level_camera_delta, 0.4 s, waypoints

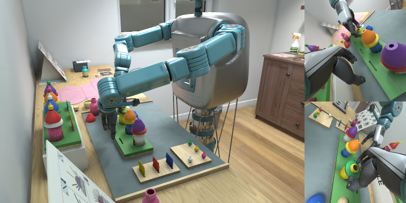R -132 425 954, 0 100 1, -12 1 -99, 32, tips 15 15 111, 15 78 111, 7 45 63. L -162 435 785, 0 100 0, 40 0 -92, 59, tips 15 -10 124, 21 -84 125, 4 -85 125. Base. Camera 520, 0 37 93, 100 1 0

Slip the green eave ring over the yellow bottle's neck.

R500504500500500500497t500501500i500499500m500500501 L500500500500500500501t500500500i500500500m500500500
